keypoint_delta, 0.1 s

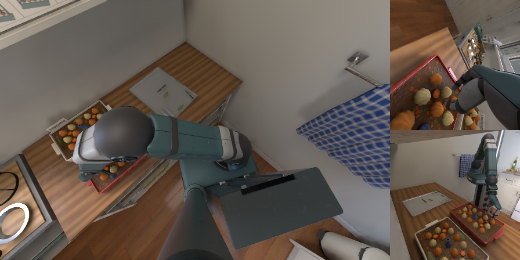R -491 687 57, -19 90 38, -79 9 -61, 17, tips 15 25 124, 15 70 126, 6 43 74. Base. Camera 790, 0 93 36, 100 0 0

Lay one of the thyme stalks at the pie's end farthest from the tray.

R500500500503500503496501497t500498501i500502500m500500500 B500500500
